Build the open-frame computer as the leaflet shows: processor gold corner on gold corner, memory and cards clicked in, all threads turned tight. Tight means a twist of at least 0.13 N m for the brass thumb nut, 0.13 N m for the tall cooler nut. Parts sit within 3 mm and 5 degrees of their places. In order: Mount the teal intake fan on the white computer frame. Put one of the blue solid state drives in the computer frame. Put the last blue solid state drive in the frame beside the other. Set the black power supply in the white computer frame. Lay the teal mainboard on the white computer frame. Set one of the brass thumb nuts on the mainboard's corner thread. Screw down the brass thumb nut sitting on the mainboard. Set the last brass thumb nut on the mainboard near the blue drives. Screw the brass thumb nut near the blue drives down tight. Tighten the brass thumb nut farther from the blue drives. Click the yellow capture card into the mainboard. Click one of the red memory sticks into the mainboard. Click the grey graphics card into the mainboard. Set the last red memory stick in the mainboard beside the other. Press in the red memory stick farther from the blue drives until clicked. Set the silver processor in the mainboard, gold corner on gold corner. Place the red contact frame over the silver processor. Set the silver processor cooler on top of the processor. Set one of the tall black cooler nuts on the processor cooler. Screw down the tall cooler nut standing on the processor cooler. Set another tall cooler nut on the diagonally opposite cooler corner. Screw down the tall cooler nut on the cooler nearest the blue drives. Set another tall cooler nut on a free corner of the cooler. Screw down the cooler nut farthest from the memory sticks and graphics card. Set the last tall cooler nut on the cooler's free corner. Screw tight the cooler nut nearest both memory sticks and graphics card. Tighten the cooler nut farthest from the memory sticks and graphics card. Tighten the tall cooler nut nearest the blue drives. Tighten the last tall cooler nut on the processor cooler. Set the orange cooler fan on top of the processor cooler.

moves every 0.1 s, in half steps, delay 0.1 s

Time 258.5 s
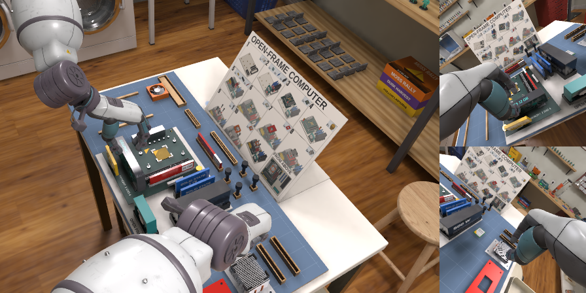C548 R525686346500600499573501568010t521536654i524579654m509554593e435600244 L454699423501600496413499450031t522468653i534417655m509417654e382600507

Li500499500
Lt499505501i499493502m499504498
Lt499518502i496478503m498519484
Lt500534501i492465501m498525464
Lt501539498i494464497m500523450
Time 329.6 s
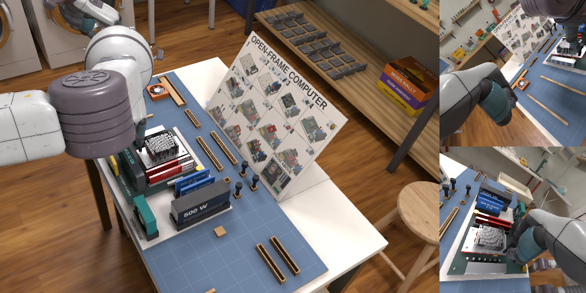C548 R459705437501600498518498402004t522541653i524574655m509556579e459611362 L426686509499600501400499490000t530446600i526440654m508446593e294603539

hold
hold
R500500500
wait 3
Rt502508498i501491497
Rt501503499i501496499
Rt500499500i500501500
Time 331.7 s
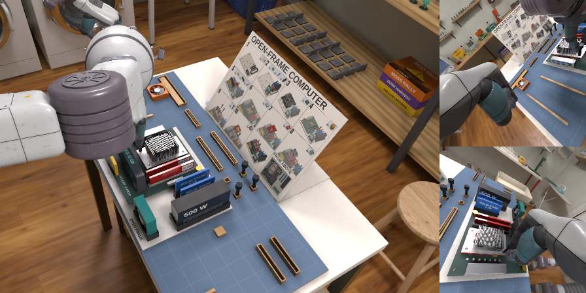C548 R459705437501600498517498402009t522537653i523579655m509554587e459610362 L426686509499600501400499490000t530446600i526440654m508446593e294603539

R501498502502472501500m500500503
R501500502502472501500m500500503
R512498511502482499500m500500503
R521498527
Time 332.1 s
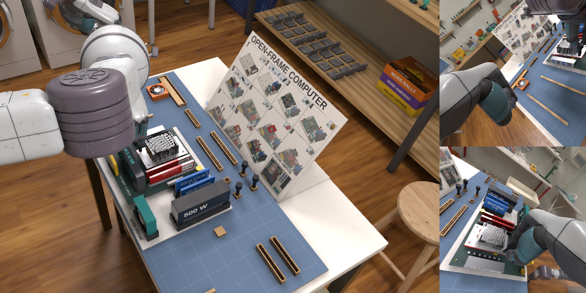C548 R459705437500600499533499406009t522537653i523579655m509553590e460608361 L426686509499600501400499491000t530446600i526440654m508446593e294603539

R509500531500498500500m500501502
R488502524
R483500505i500500499
R485500486i500497499
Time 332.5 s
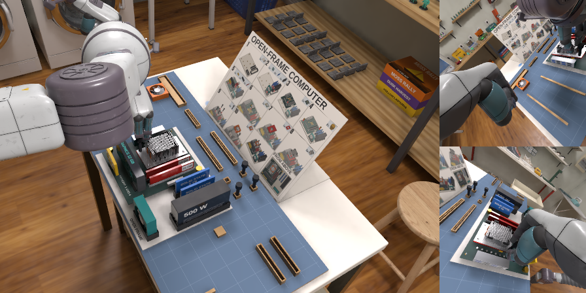C548 R461705442500600499537499407010t522537653i524582656m509554592e458609365 L426686509499600501400499490000t530446600i526440654m508446593e294603539

R481500478i499495498
R472498483
R469498501i499495499
R473500514i500493499
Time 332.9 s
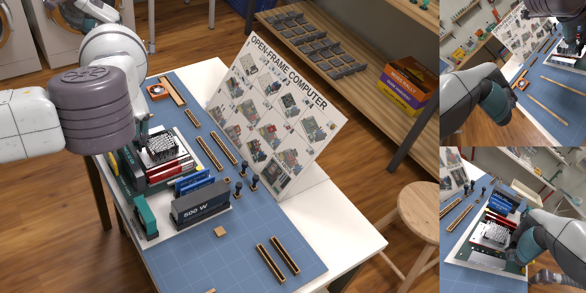C548 R458704439500600499537499407012t522537653i523584655m509554593e459608363 L426686508499600501400499491000t530446600i526440654m508446593e294603539

R483500499i500491498
R493502471i501488498
R513502452i501489498
R528500452i500497499e510474462
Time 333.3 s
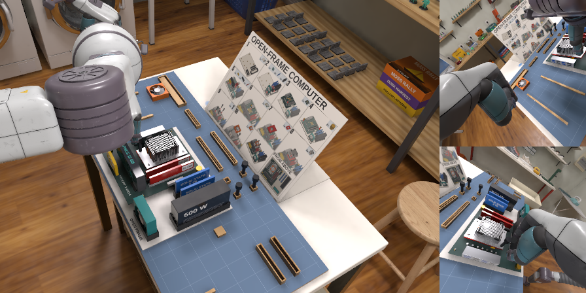C548 R454705438500600499537499407009t522537653i523578654m509554593e459608361 L425686509499600501400499490000t530446600i526440654m508446593e293603539

R525498478i499503501e500460492
R512498511t500501500i499505501e493472519
R513500523t503505499e494490521
R524500518t505505499e496496509
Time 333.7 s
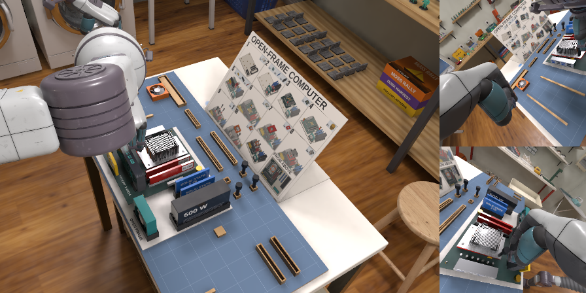C548 R458704434500600500537500407011t518534653i523578655m509554593e460603360 L425686509499600501400499490000t530446600i526440654m508446593e293603539

R529500500i500501500
R527500486t505506499
R515502500t503508499
R504500528t501511498
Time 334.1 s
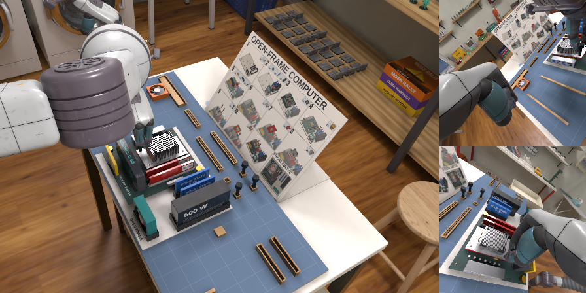C548 R464704434500600499537499407014t524532654i523579655m509554593e460603360 L426686509499600501400499490000t530446600i526440654m508446593e294603539

R484500546t499508499
R470500546t498501500
R473502521t498497501
R485500492t498496501
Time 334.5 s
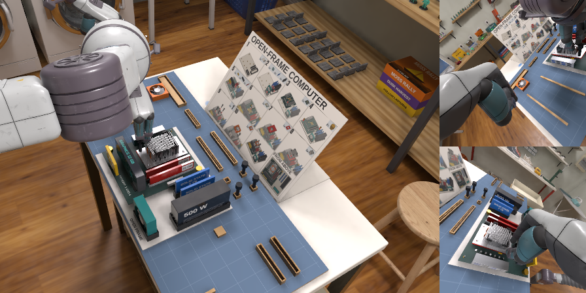C548 R461704442501600499537499407007t523541653i524583656m509554593e457604366 L426686509499600501400499490000t530446600i526440654m508446593e294603539

R482502480i499495499
R472502483i499496499
R468500499i499494499
R473500514i500492499
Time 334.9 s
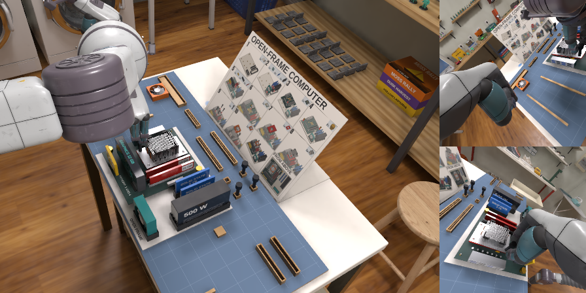C548 R458705439500600500537499407011t522538654i523584656m509554593e458604365 L426686508499600501400499491000t530446600i526440654m508446593e294603539

R483500499
R495500470i501488498
R515500452i501490498
R528500452i500498499
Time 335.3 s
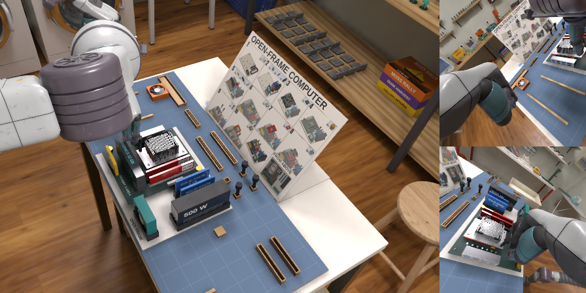C548 R455705436501600499537499407007t522538654i524575655m509554593e459603361 L425686509499600501400499490000t530446600i526440654m508446593e293603539

R525500478i500503500
R513500509i499505501
R513500523
R523500520t505502499
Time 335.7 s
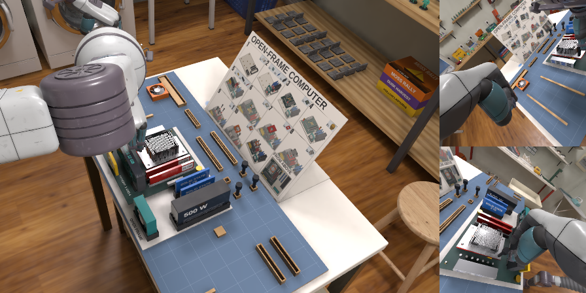C548 R459704433500600500537500407009t518536654i523577655m509554593e460603359 L425686508499600501400499490000t530446600i526440654m508446593e293603539

R530502502t506503499i500501500
R527502486t506505499
R516500499t504507499
R506500527t501510498e491498528
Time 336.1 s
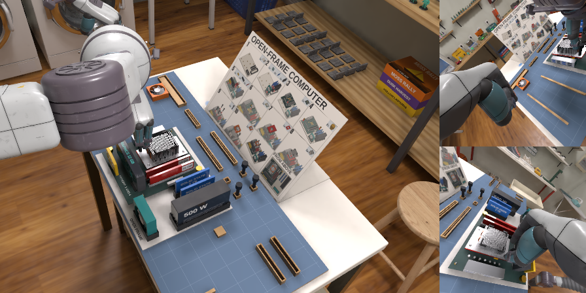C548 R463705435500600499537499407015t523531654i523578655m509554593e460603359 L426686509499600501400499490000t530446600i526440654m508446593e293603539

R486500546t499508498
R470500548t498501500
R473500522t498498501
R485500492t498497501
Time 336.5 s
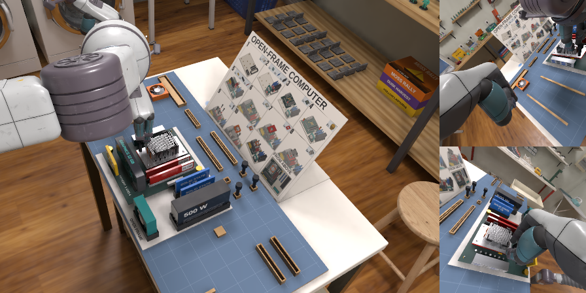C548 R461705442500600499537499407006t524540652i523580655m509554593e458604366 L426686509499600501400499491000t530446600i526440654m508446593e294603539

R482502480i499495499
R472500483t499499500i499495499
R468500499
R473500514i500492498
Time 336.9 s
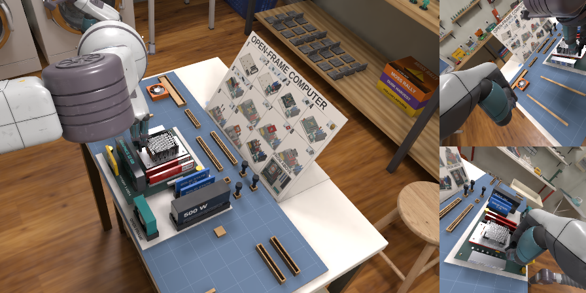C548 R458705439501600499537499407011t522538653i523583656m509554593e458604364 L426686508499600501400499491000t530446600i526440654m508446593e294603539

R483500499i501491498
R495500470i501489498
R515500452i501491498
R528500452i500498500
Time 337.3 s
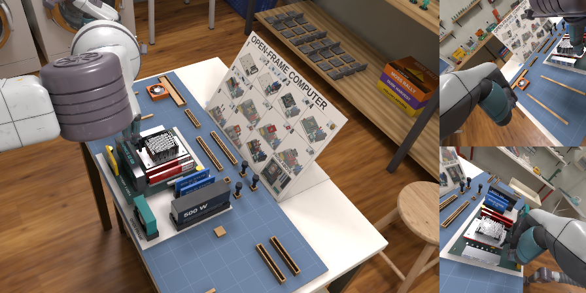C548 R454705438501600499537499407008t522537653i524577654m509554593e459603363 L425686509499600501400499490000t530446600i526440654m508446593e293603539

R525500478i500503501
R514500511i499504501
R515500523t504504500
R525500520i500502500
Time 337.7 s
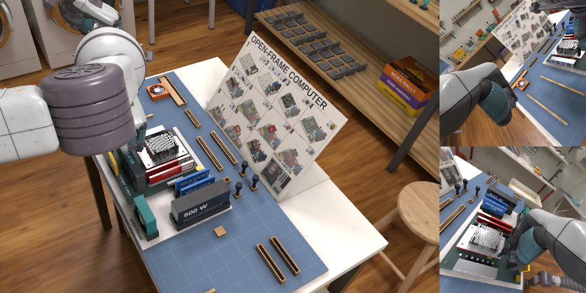C548 R458705433500600500537500407010t517535653i523577655m509554593e460603359 L425686508499600501400499490000t530446600i526440654m508446593e293603539

R530502502t506504500i500501500
R527502486t506506499
R516500499t504508498
R506500527t502510498
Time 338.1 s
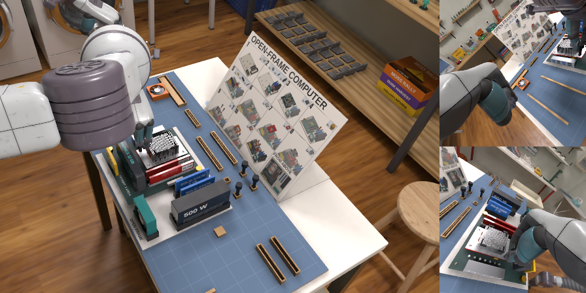C548 R464705434500600499537499407014t524532655i524578655m509554593e460604359 L426686509499600501400499490000t530446600i526440654m508446593e294603539

R497500534t499508498
Rt498501500
Rt497498500
Rt498496501
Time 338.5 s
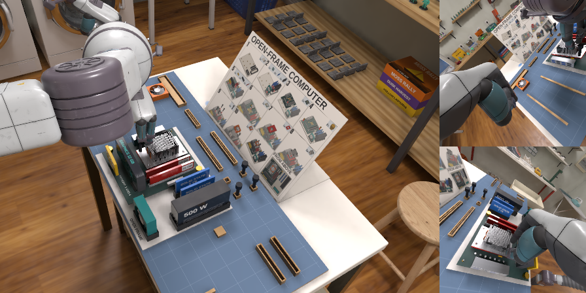C548 R464705439500600499537499407005t524541652i524578655m509554593e459604363 L426686509499600501400499491000t530446600i526440654m508446593e294603539

Rt498497501
hold
R494500508
R480500523e492496523
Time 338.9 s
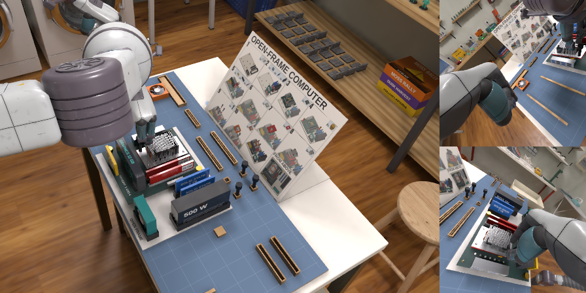C548 R464705439500600499537499407009t521537654i524578655m509554593e459604363 L426686509499600501400499491000t530446600i526440654m508446593e294603539

R470500525
R479500506
R483500486
R478502481i499496499
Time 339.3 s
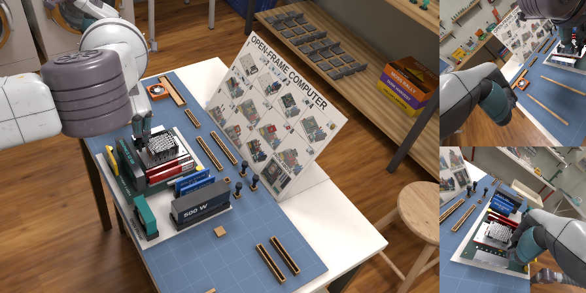C548 R461705441501600499537499407010t521537654i524582656m509554593e458603365 L426686509499600501400499491000t530446600i526440654m508446593e294603539

R470500490i499495499
R469500507
R478500509i500492498
R487502485i501490498
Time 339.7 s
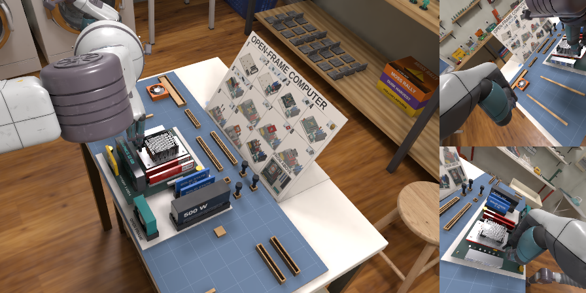C548 R455704440501600499537499407012t521537654i522585656m509554593e458604366 L426686508499600501400499491000t530446600i526440654m508446593e293603539

R503502462i501489498
R521500452i500493499
R529500462i499501500
R519500494i499504501
